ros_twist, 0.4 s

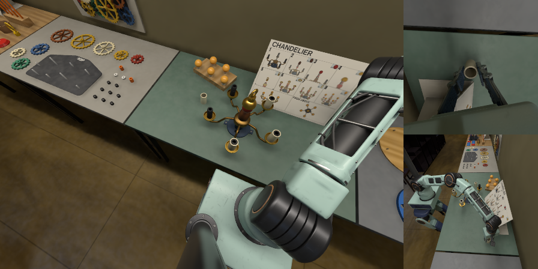R 603 -326 50, 0 0 -100, -95 -32 0, 34. Base. Camera -24 161 683, 40 18 -90, 42 -91 0

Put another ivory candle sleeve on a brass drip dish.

twist: {linear: {x: 0.000, y: 0.000, z: 0.000}, angular: {x: 0.00, y: 0.00, z: 0.00}}
gripper: {position: 0.028}
cmd_vel: {linear: {x: 0.000, y: 0.000}, angular: {z: 0.000}}
